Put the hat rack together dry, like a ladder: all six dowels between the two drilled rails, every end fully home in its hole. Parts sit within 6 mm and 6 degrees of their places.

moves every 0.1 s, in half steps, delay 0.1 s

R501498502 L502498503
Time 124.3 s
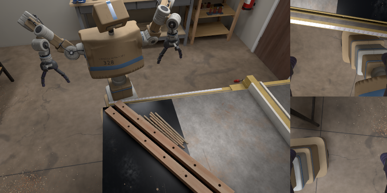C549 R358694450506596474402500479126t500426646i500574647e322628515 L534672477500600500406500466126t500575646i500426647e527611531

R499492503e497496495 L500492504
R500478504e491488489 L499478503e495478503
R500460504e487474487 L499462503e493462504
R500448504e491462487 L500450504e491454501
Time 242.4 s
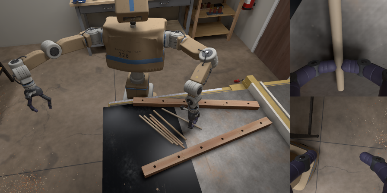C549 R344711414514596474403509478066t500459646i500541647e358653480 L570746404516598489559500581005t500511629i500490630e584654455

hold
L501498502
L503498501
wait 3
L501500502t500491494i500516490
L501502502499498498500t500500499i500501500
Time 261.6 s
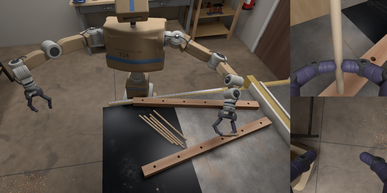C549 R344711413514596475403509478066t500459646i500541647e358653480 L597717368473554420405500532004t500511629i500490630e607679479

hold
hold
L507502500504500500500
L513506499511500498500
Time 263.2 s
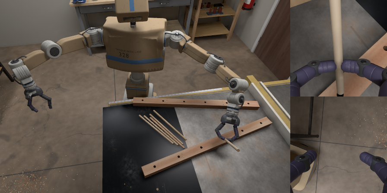C549 R344711414514596474403509478066t500459646i500541647e358653480 L602724366477567430405500531004t500511629i500490630e598673466

hold
hold
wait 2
L497498507
L495498508
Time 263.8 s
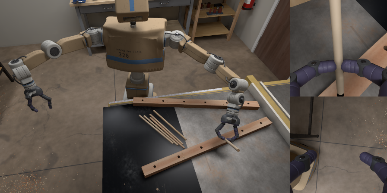C549 R344711414514596474403509478066t500459646i500541647e358653480 L602724366477567430405500531004t500511629i500490630e598673466

hold
hold
L498496504
hold
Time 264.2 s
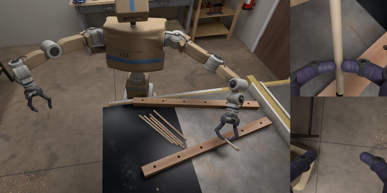C549 R344711414514596474403509478066t500459646i500541647e358653480 L602725366477567430405500531004t500511629i500490630e599673467

L498498504
L499500506500502500500
L499500506
hold
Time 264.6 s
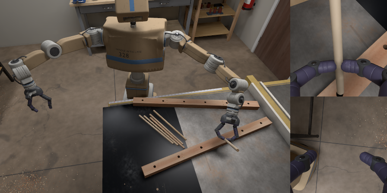C549 R344711414514596474403509478066t500459646i500541647e358653480 L602725366476567430405500532004t500511629i500490630e598673466

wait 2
L499500506
L500502507500498500500
L500502507
hold
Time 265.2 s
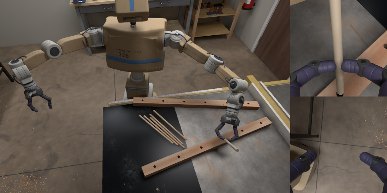C549 R344711414514596474403509478066t500459646i500541647e358653480 L602726366476568430405499532004t500511629i500490630e598674466

hold
hold
L496500505499500498500
L497502507
L497500507
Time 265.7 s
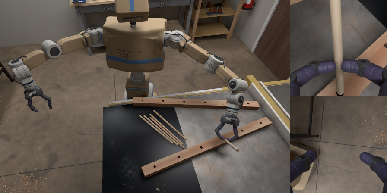C549 R344711414514596474403509478066t500459646i500541647e358653480 L602726367477568430405500531004t500511629i500490630e599674467

hold
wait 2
L498498504
L499500506500502500500
hold
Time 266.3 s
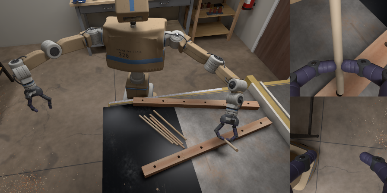C549 R344711414514596474403509478066t500459646i500541647e358653480 L602727367477567430405500531004t500511629i500490630e599675468

hold
L498496504
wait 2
L498492504
L498488504
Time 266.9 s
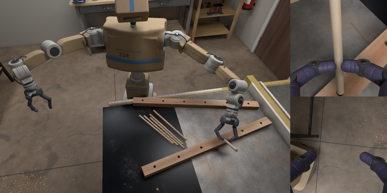C549 R344711414514596474403509478066t500459646i500541647e358653480 L602727367476568430405500532004t500511629i500490630e599675467

L498480504
L499476506
L499478506
L498484504
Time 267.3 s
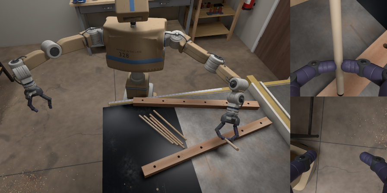C549 R344711414514596474403509478066t500459646i500541647e358653480 L602724367476568430405500532004t500511629i500490630e599673467

L498490504
hold
hold
L493492507498500501500
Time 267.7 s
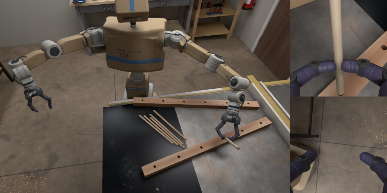C549 R344711414514596474403509478066t500459646i500541647e358653480 L602722367476568430405500532004t500511629i500490630e599672467

L487488509495500503500
L482480509491498504500
L479476511489498505500
L480478510491500504500
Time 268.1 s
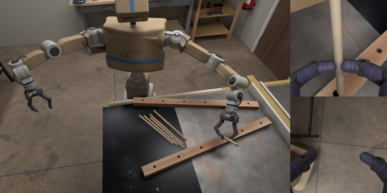C549 R344711414514596475403509478066t500459646i500541647e358653480 L599720368476564427405500531004t500511629i500490630e602675471

L484484508
L492490505497500502500
hold
hold
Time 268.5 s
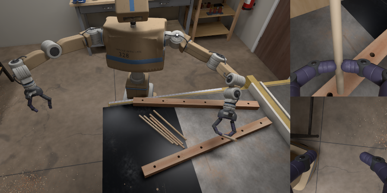C549 R344711414514596474403509478066t500459646i500541647e358653480 L597717368475561425405499531004t500511629i500490630e605677475

hold
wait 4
L499498503
hold
hold
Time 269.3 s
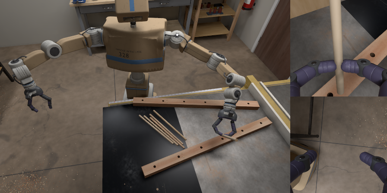C549 R344711414514596474403509478066t500459646i500541647e358653480 L597718368475561425405499531004t500511629i500490630e605677475

hold
L506500501502500499500
L513504499505500497500
L517508496507500496500
L518512498507502496500
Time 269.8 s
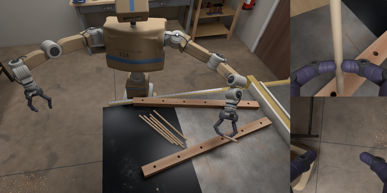C549 R344711414514596474403509478066t500459646i500541647e358653480 L599718368475562426405500531004t500511629i500490630e604676474

L514510500505500497500
L508510502503500498500
L504510502
L498510501
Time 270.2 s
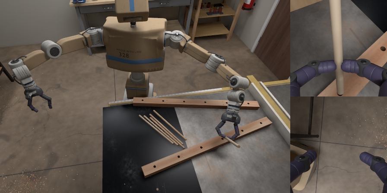C549 R344711414514596474403509478066t500459646i500541647e358653480 L602722367476566429405500532004t500511629i500490630e601674469

L497508499
L497508499
L497506502
L498504504
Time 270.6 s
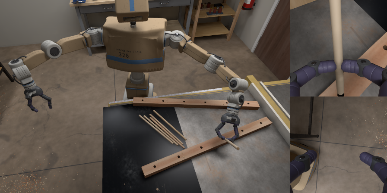C549 R344711414514596474403509478066t500459646i500541647e358653480 L602724366476566429405500532004t500511629i500490630e599674467

hold
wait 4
L496496505
hold
L497496507
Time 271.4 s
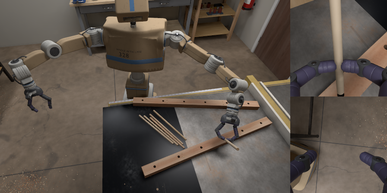C549 R344711414514596474403509478066t500459646i500541647e358653480 L602725366476566429405500532004t500511629i500490630e599675467

hold
hold
L499500506
L500502507
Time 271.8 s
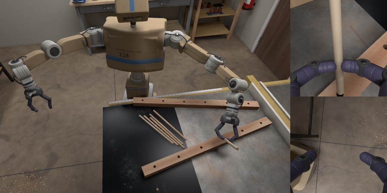C549 R344711414514596474403509478066t500459646i500541647e358653480 L602725366476566429405500532004t500511629i500490630e599675468

L499502506
hold
hold
hold
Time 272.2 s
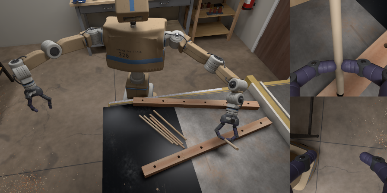C549 R344711414514596474403509478066t500459646i500541647e358653480 L602726367476566429405500532004t500511629i500490630e599675468

L499498506
L500500507501498502500
hold
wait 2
L499500506497502499500
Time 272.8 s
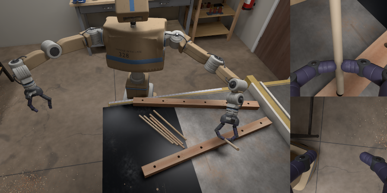C549 R344711414514596474403509478066t500459646i500541647e358653480 L602726367476566429405499531004t500511629i500490630e600676468

L499504506
hold
hold
hold
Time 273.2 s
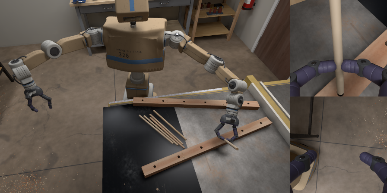C549 R344711414514596474403509478066t500459646i500541647e358653480 L602727367476566428405500532004t500511629i500490630e600676469

L496498505
hold
L497498507
hold
hold
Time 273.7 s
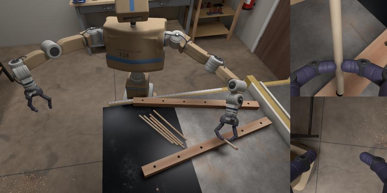C549 R344711414514596474403509478066t500459646i500541647e358653480 L602727367476565428405500532004t500511629i500490630e600677469

L498498504
hold
L498492504
L498486504
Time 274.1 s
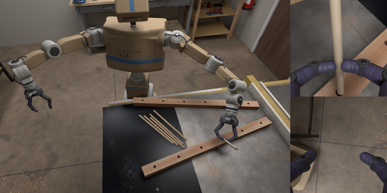C549 R344711414514596474403509478066t500459646i500541647e358653480 L602728367476566428405500532004t500511629i500490630e600677469

L498480504
L499478506
L499480506
L498484504
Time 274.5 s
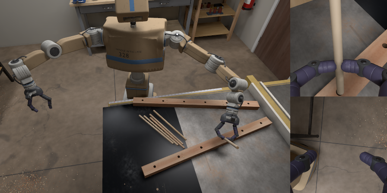C549 R344711414514596474403509478066t500459646i500541647e358653480 L602724367476566428405500532004t500511629i500490630e601676469

L498490504
hold
hold
L493492504498500501500
L487488506496500500500
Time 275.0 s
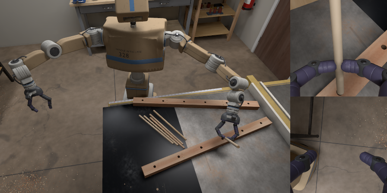C549 R344711414514596474403509478066t500459646i500541647e358653480 L602723367476566428405500532004t500511629i500490630e601675469

L482482509492500503500
L480476510491500504500
L480476510491500504500
L485482507492500503500
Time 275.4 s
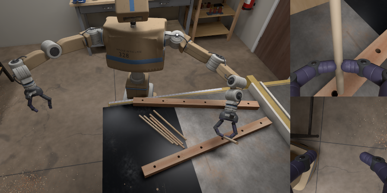C549 R344711414514596474403509478066t500459646i500541647e358653480 L599720368475562426405500532004t500511629i500490630e604677474

L492490505
hold
hold
hold
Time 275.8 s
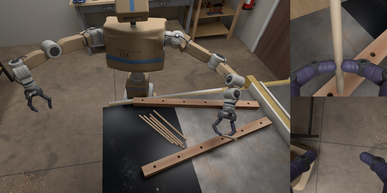C549 R344711414514596474403509478066t500459646i500541647e358653480 L597718369474559424405500532004t500511629i500490630e606678477

L498496504
L496496505499502498500
L495494508498508497500
L493494514500518493500
L486492523500532488500
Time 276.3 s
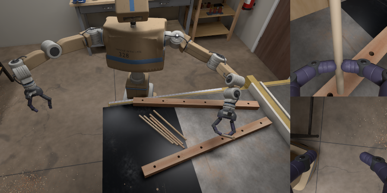C549 R344711414514596474403509478066t500459646i500541647e358653480 L597718369472559424407502536004t500511629i500490630e606678477

L480492527498542482500
L476492530498550478500
L473494529498552475500
L471496526498552475500e462446448
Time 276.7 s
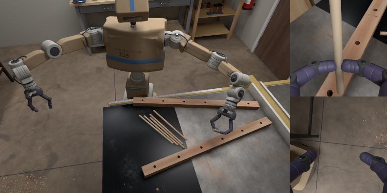C549 R344711414514596474403509478066t500459646i500541647e358653480 L592717374458563435423514562004t500511629i500490630e604673473

L469500522499550472500e449444440
L474498519499544472500e439450442
L471502518501544471500e438456447
L471504518503544467500
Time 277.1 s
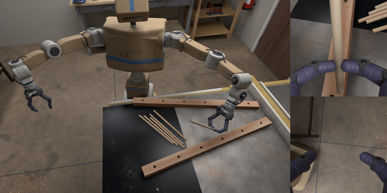C549 R344711413514596474403509478066t500459646i500541647e358653480 L587718378451571450453527584004t500511629i500490630e595663463

L470508519505542463500
L468516525506542461500
L466518529506544458500
L466520536507544455500e488478496
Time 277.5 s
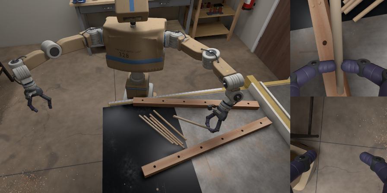C549 R344711413514596474403509478066t500459646i500541647e358653480 L581721382459585467490532594004t500511629i500490630e587656457

L468520542507540455500e499480503
L469522548509540454500e499480503
L472522553510540456500
L474524559510538453500
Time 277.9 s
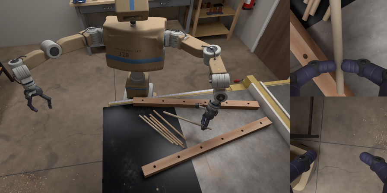C549 R344711414514596475403509478066t500459646i500541647e358652480 L575726390481596481528524593004t500511629i500490630e588651458

L475522557510536456500e481478493
L478530555511530462500e472482487
L485538543509522473500
L490546528505514482500
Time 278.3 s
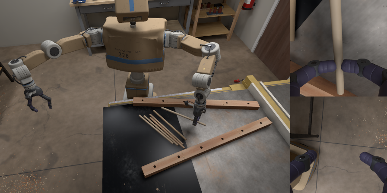C549 R344711414514596474403509478066t500459646i500541647e358653480 L571731400504599488552508585004t500511629i500490630e586648457

L496550517503508491500
L498548508
L500540504
L500528504
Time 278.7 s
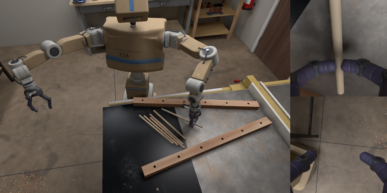C549 R344711414514596474403509478066t500459646i500541647e358653480 L570741404513599491559500581004t500511629i500490630e584652455

L500516504
L501508502
hold
hold
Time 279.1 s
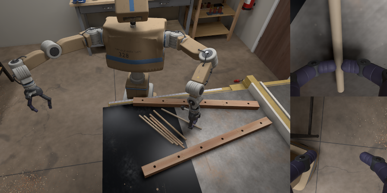C549 R344711414514596474403509478066t500459646i500541647e358653480 L570746404512599491558500581005t500511629i500490630e583655455

hold
hold
L502498503
L504500502
L506500501
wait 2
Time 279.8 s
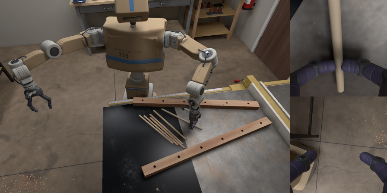C549 R344711414514596474403509478066t500459646i500541647e358653480 L571746404512599491558500581005t500511629i500490630e584655455

hold
L500500504t500490494i500517489
L499500506501500497500t500499499i500502499
Lt500502500i500499500
L499494503t500504500i500496500
L501490502t500508500i500492500
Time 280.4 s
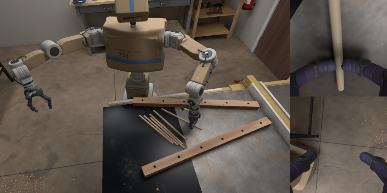C549 R344711414514596474403509478066t500459646i500541647e358653480 L571747404513599491558499581007t500512629i500489630e583655454

L501486502t500508500i500491500
L500478504t500505500i500494500
L500468504t500501500
L499458503
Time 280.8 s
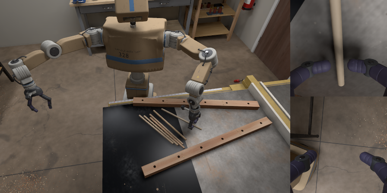C549 R344711414514596474403509478066t500459646i500541647e358653480 L571744404513599491558499581023t500521629i500481630e583654455

L499456503t500499501
L499464503
L502476503
L501486502
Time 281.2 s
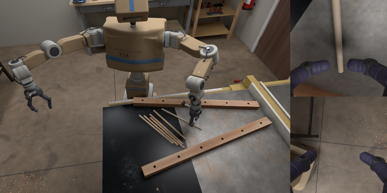C549 R344711414514596474403509478066t500459646i500541647e358653480 L570736404513599491558500581023t500520630i500480630e584650456

hold
hold
hold
L497508507501500502500
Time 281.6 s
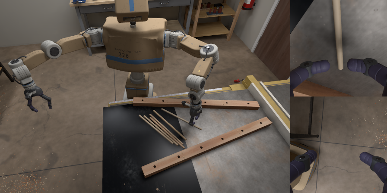C549 R344711414514596474403509478066t500459646i500541647e358653480 L570735404513599491558499581023t500520630i500480630e584649456

L492520510502498503500
L485536514503498508500
L482544516504498509500
L487544513504498507500
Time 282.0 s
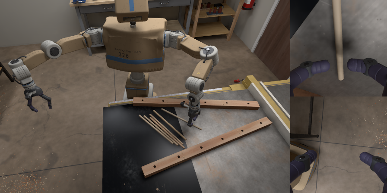C549 R344711414514596474403509478066t500459646i500541647e358653480 L568741406510599493558500582023t500520630i500480630e584652455

L491534508503498505500t500495500i500504501e493516493
L496520505
L498508504i500505500
Lt500497500i500505500
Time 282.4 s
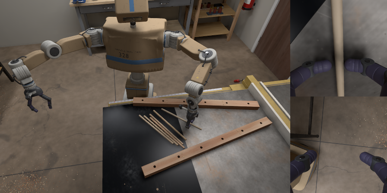C549 R344711414514596474403509478066t500459646i500541647e358653480 L566747407507600495557500582017t500516630i500483631e583655455

L502500503t500497500i500505500
Li500505500
L502498503t500499500i500502500
L501496502t500495496i500510494
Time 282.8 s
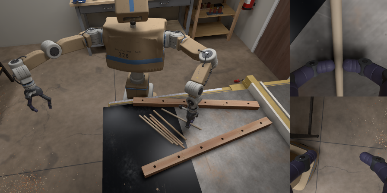C549 R344711414514596474403509478066t500459646i500541647e358653480 L566747407507600495557500582009t500513630i500487631e583656455

Lt500488491i500520485
L501496502t500483487i500527478
Li500525481
Lt500483489i500526481
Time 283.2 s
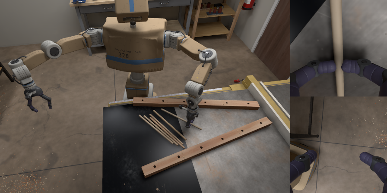C549 R344711414514596474403509478066t500459646i500541647e358653480 L566747407507600495557500582005t500511628i500490629e583655455

L500496504
hold
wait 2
L501498502
Le495516496
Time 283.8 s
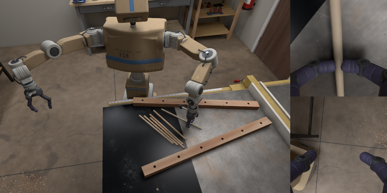C549 R344711414514596474403509478066t500459646i500541647e358653480 L566747407507600495557500582004t500511628i500490629e584655455

hold
L502492503
L501486502
L501472502
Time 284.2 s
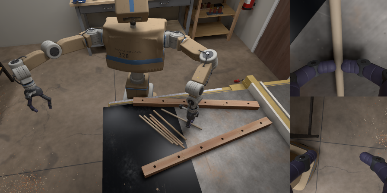C549 R344711414514596474403509478066t500459646i500541647e358653480 L566746407507600495557500582004t500511628i500490629e584657455

L500458500498498501500e499472503
L503446491495492508500e503460508
L509440480494486516500
L516442466490478528500
